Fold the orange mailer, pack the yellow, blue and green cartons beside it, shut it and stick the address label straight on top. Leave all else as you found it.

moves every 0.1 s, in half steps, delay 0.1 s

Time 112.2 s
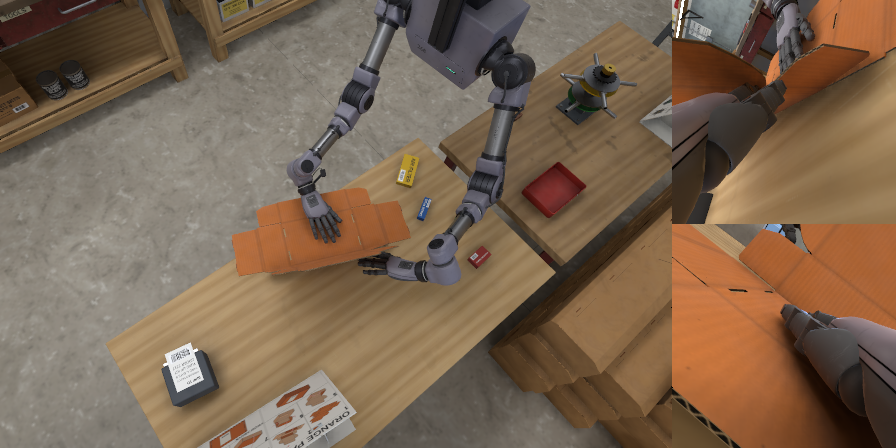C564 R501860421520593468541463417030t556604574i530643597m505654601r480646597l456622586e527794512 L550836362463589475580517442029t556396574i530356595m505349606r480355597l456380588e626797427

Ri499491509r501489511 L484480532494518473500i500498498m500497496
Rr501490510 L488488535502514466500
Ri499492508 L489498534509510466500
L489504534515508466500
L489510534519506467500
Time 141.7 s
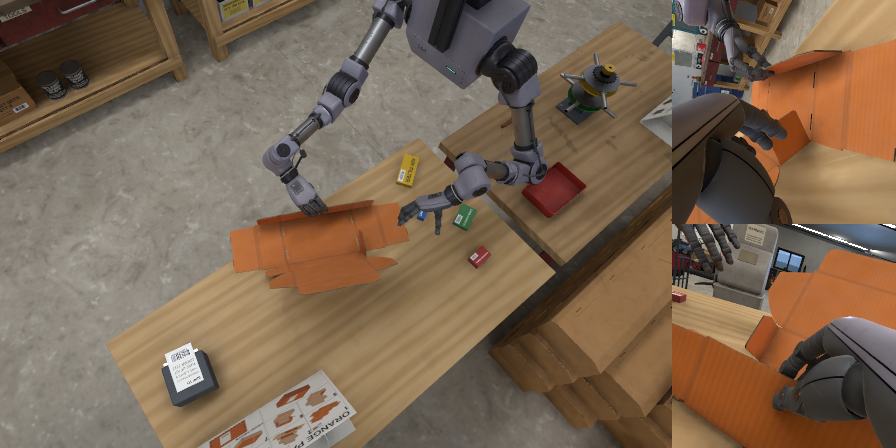C564 R497831424550585485540461417000t516555622i523572625m505559630r488556622l470557610e514781507 L575810398482582445593496463096t515512623i526395624m505394625r484393622l460399604e669802449

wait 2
L473492508514502506500t500493501i499505501m500502500r500502500l500501501
L446484516527502515500t500490501i499509501m500505500r500505500l501504502
Rt500527483i501495499 L434480518532504517500t500487501i499512501m500508500r501508500l501506503
L438484516532504517500t499489500i499511500m500510500r501510500l502507503
L441484518533504519500t499489500i499511500m500511500r501511500l502507503
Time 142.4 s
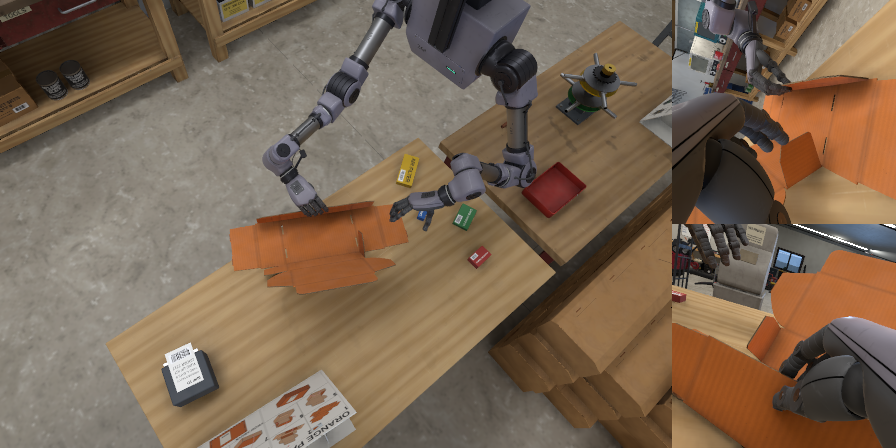C564 R497831424550585485540462417000t516555622i523573625m505558630r489555621l470557610e514781507 L564807402472588462592512462083t516501624i525405625m505400625r484400622l461403606e656806446

L439484518533504519500t500493500i499505500m500511500r501511500l502508503
L439484518532504517500t500495500i499506500m500511500r501510500l502508502
L439484518530504518500t501488500i500506500m500502500
L439484518533502519500t500498500i500502500m500501500r500500499l500502500
L440486516532502517500m500502500r500501500l500501500
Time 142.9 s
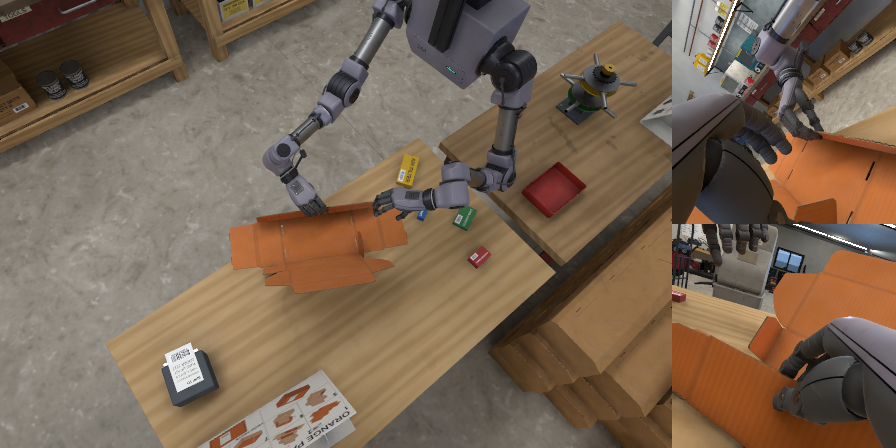C564 R497831424550585485539462417000t516555622i523572625m505558630r489555621l470557610e514781507 L546803408456589491586539467058t515488624i524417625m505413625r486415622l464415610e641809446

L439486518532504517500i500499500r500501500
L439486518530504518500
L439486518531504520500
L441486518530504518500
L439488518532502517500
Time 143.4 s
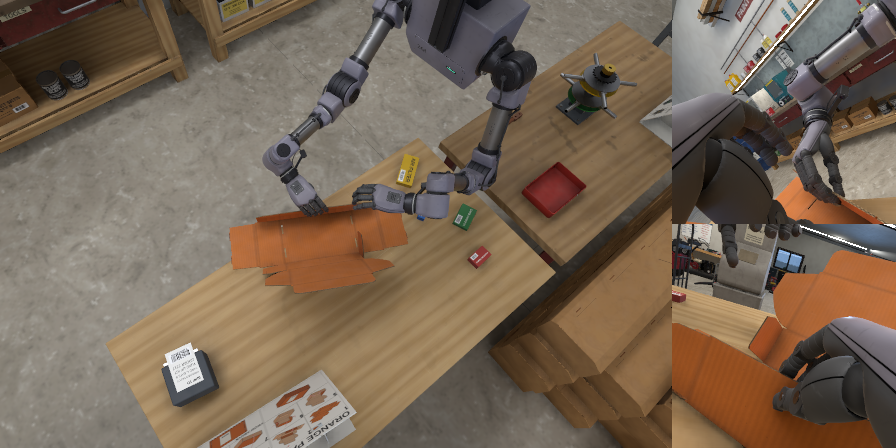C564 R497831424550585485539462417000t516555622i523572625m505558630r489555621l470557610e514781507 L529799414442579519577561480059t515490624i524416625m505416625r486415622l464415610e626810448

L439488518532502517500
L439488518530504518500
L443488517529504519500
L466494510518502511500
L489498503
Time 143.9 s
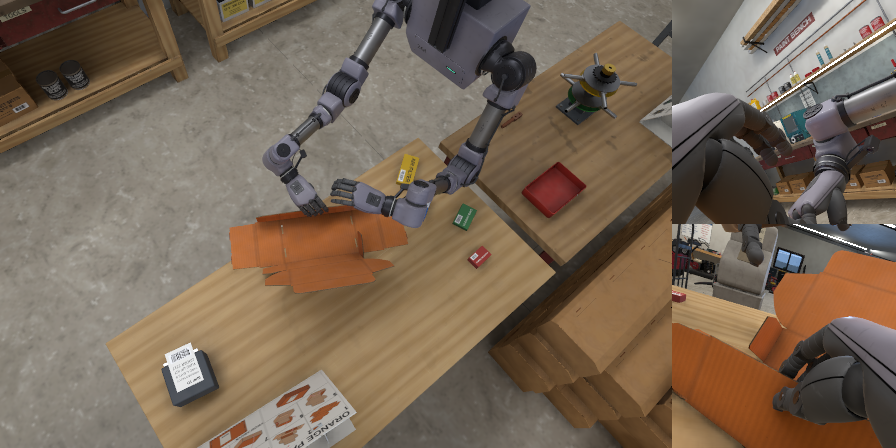C564 R497831424550585485539461417000t516555622i523572625m505558630r489555621l470557610e514781507 L512795420432560542565576497059t515490624i524416625m505416625r486415622l464415610e614810451

hold
hold
R498500501
R495500504 B500501501
R490500509 B500503503
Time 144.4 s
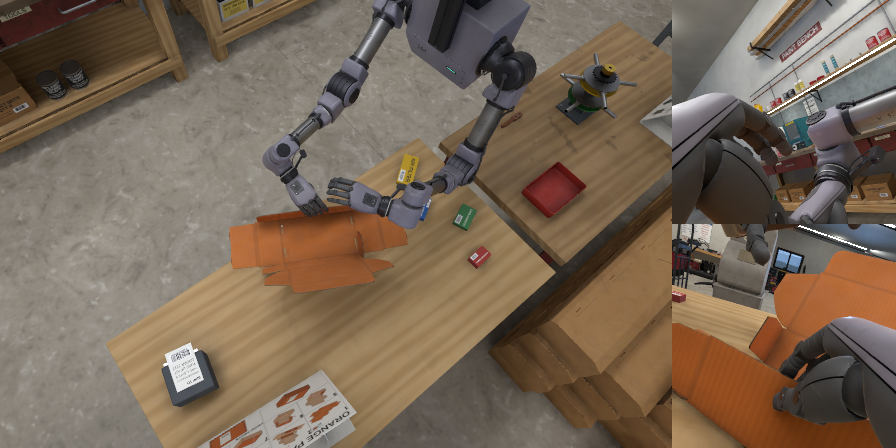C564 R497831425550585485540461417000t516555622i523572625m505558630r489555621l470557610e514781507 L512795420432560542565576498059t515490624i524416625m505416625r486415622l464415610e614810451

R484500515500502500500 B500505505
R479500519500504500500 B500507508
R474502525500504500500 B500508510
R469500530500506500500 B499510512
R465500536500506500500 B499511513
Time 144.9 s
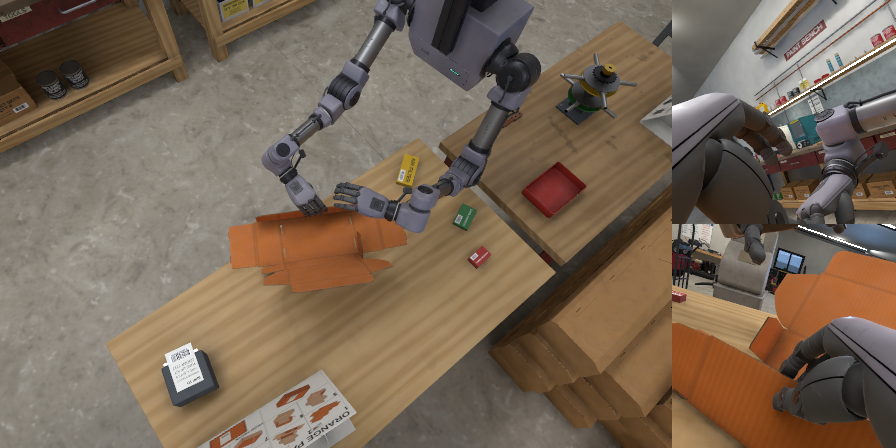C564 R497831424551585485540461417000t516555622i523572625m505558630r489555621l470557610e515783507 L517795415431560540565576499059t515490624i524416625m505416625r486415622l464415610e618810449

R464502540500506500500 B499512514
R457502544500506500500 B499514516
R453500545502508499500 B499515517
R454500547502508499500 B499515518
R452500548500508500500t500527484i500493499r500496498 B499515519
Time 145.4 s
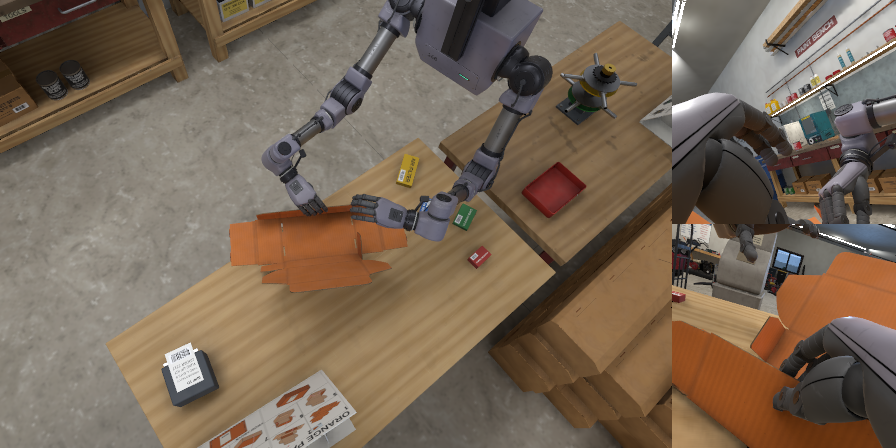C564 R497831425551585485539461416000t516555622i523574625m505558630r489554621l470557610e517790506 L532795404428560535565576504059t515490624i524416625m505416625r486415622l464415610e631810445

R450500550500508500500 B499515519
R452500548500508500500 B499516518
R452502548500508500500 B499516518
R454502547500506500500 B499515517
R455500545500506500500 B499514517
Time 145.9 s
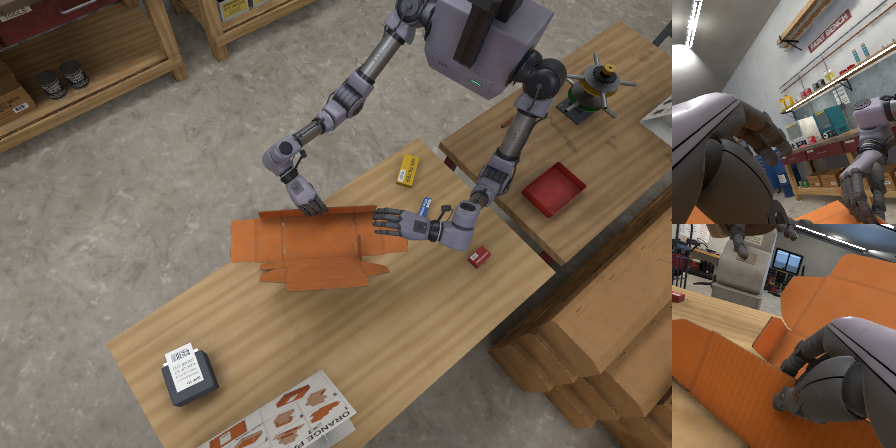C564 R497831424550585484539461417000t516555622i523574625m505558630r489553620l470557610e519792506 L546795395426560531564576508059t515490624i524416625m505416625r486415622l464415610e641810442

R456500542502506499500 B500513516
R461500539502506499500 B500512515
R466500533500506500500 B499511513
R471500530501506502500 B499509511
R475502526 B500508509
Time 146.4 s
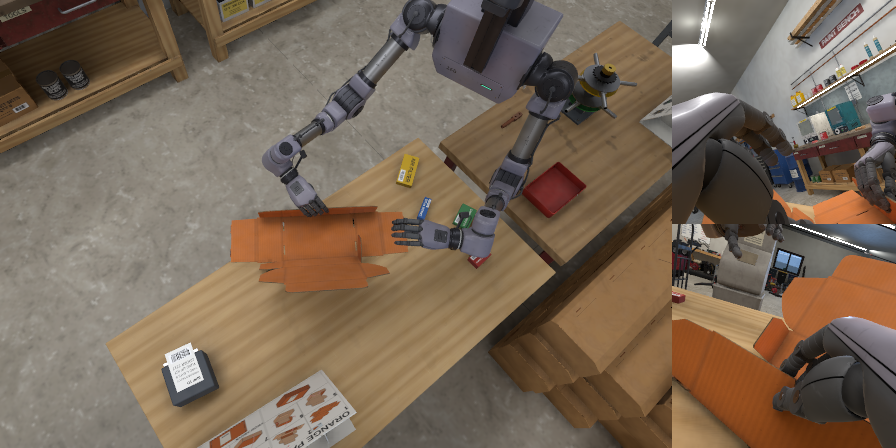C564 R497831424551585484539461417000t516555622i523574625m505558630r489553620l470557610e519793505 L559795387424560527564576511059t515490624i524416625m505416625r486415622l464415610e651810440

R479500519500502500500 B500506507
R486498510 B500504504
R492500509500502500500 B500502503
hold
hold
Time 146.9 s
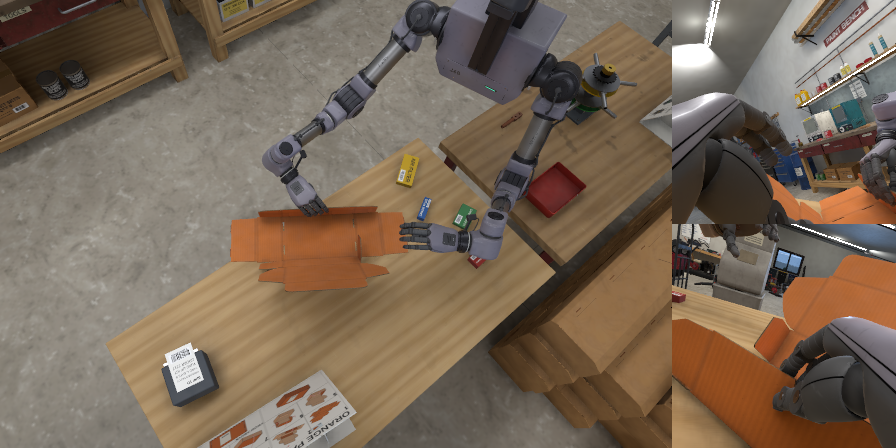C564 R497831424550585484539461417000t516555622i523574625m505558630r489553620l470557610e519793505 L563795385424560525564576513059t515490624i524416625m505416625r486415622l464415610e656810439

hold
R513500496496514499500 L502504506
R529500491492528500500 L503510510
R540504494489532499500 L505516511
R541502490489534499500 L502516506
R537500485489532499500 L501514502
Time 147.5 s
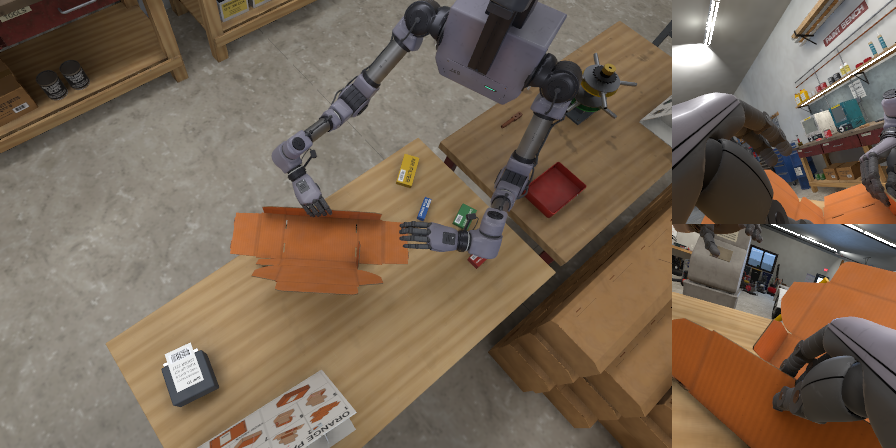C564 R502831422547584472526457413000t516555622i523574625m505558630r489553620l470557610e525802515 L564797387424560525564576513059t515490624i524416625m505416625r486415622l464415610e656811441

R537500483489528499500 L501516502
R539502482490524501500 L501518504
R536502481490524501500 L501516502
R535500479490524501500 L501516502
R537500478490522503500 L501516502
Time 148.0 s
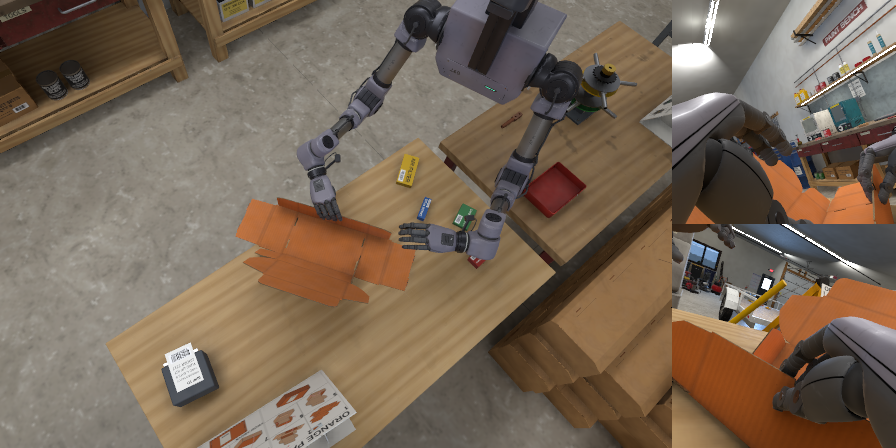C564 R513831416536580452501448415000t516555622i523574625m505558629r489553620l470557610e544813524 L564801387424560525564576513059t515490624i524416625m505416625r486415622l464415610e657812443

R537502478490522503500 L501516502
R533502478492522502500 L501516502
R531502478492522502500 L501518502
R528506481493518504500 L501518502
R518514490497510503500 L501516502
